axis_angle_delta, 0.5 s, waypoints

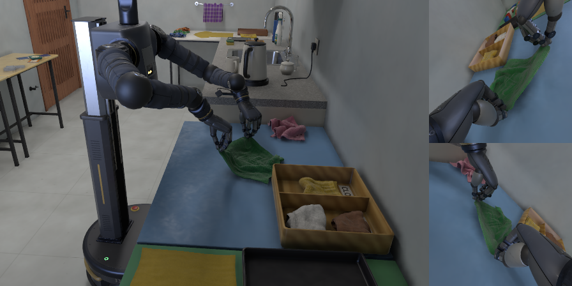R 431 -186 104, 0 0 -100, 96 28 0, 0, tips 14 41 125, 18 49 125, 3 51 126, -12 47 121, -28 49 109. L 524 -13 80, 2 -1 -100, -66 76 -2, 0, tips 14 -37 125, 19 -52 126, 4 -51 126, -13 -47 122, -28 -49 109. Base. Camera 558 -1333 670, -11 89 -43, 99 14 2

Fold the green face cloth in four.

right position: -0.1 -0.1 0.4; rotation: 0.10 0.12 0.99 0.2; gripper: 0.0; thumb: 0.3 2.4 -1.0; index: 0.2 -1.3 -0.5; middle: 0.2 -0.8 -0.3; ring: 0.0 0.0 0.0; little: 0.0 0.0 0.0
left position: -0.4 0.4 1.0; rotation: 0.11 0.30 0.95 1.6; thumb: 0.4 -2.6 -1.1; index: 0.1 1.6 -0.6; middle: 0.1 0.7 -0.4; ring: 0.0 0.0 0.0; little: 0.0 0.0 0.0
base: 0.0 0.0 -0.1
